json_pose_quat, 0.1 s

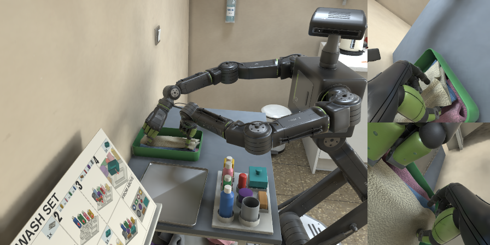R 717 -69 56, 44 -10 -89, 23 97 0, 32, tips 15 14 124, 15 79 126, 6 44 74, -10 40 66, -22 39 60. L 552 -35 56, 19 -4 -98, 23 97 0, 33, tips 15 -14 124, 15 -79 126, 6 -44 74, -10 -40 66, -21 -39 60. Base. Camera 642 1207 818, -5 -88 -47, -100 5 1
{"right": {"position": [0.717, -0.069, 0.056], "rotation": [0.229, 0.113, 0.966, -0.027], "gripper": 0.032, "thumb": [0.015, 0.014, 0.124], "index": [0.015, 0.079, 0.126], "middle": [0.006, 0.044, 0.074], "ring": [-0.010, 0.040, 0.066], "little": [-0.022, 0.039, 0.060]}, "left": {"position": [0.552, -0.035, 0.056], "rotation": [0.097, 0.118, 0.988, -0.010], "gripper": 0.033, "thumb": [0.015, -0.014, 0.124], "index": [0.015, -0.079, 0.126], "middle": [0.006, -0.044, 0.074], "ring": [-0.010, -0.040, 0.066], "little": [-0.021, -0.039, 0.060]}, "base": [0.000, 0.000, 0.000]}

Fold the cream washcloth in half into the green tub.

{"right": {"position": [0.716, -0.069, 0.065], "ring": [-0.010, 0.040, 0.065], "little": [-0.022, 0.039, 0.059]}, "left": {"position": [0.552, -0.036, 0.065], "gripper": 0.032, "thumb": [0.015, -0.013, 0.124], "index": [0.015, -0.080, 0.125], "middle": [0.006, -0.044, 0.075], "little": [-0.022, -0.039, 0.060]}}
